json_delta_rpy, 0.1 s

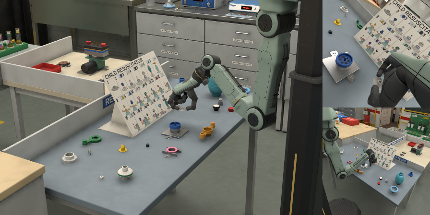R 515 31 60, 0 -1 -100, 84 54 0, 16, tips 22 32 128, 23 81 130, 8 53 78, -14 50 70. Base. Camera -915 1670 994, 64 -67 -39, -73 -69 -2

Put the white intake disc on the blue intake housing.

{"arm": {"position": {"x": -9.7, "y": 21.0, "z": 2.7}, "rotation": {"roll": 0.0, "pitch": 0.0, "yaw": 1.0}, "grip": 0.11}}
